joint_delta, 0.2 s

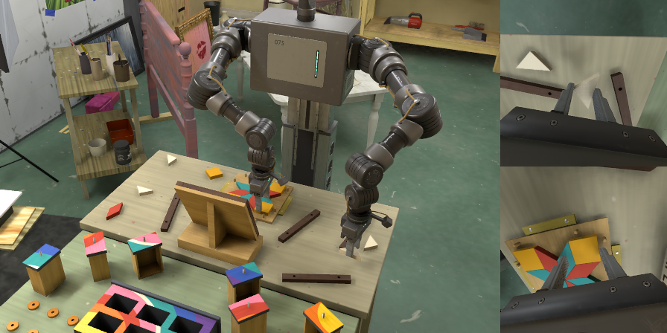R joints 83 -5 -115 84 -65 2 -91, 437 11 868, -11 0 -99, 99 1 -11, 60. L joints 87 37 -116 77 -62 4 30, 565 361 885, -1 0 -100, 98 -20 -1, 36. Torso joints 825. Base. Camera 1756 539 1948, -77 -33 -55, -40 91 1

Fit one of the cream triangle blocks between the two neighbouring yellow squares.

R520540513534489505524488 L501453512561478483618496 T499 B500500500
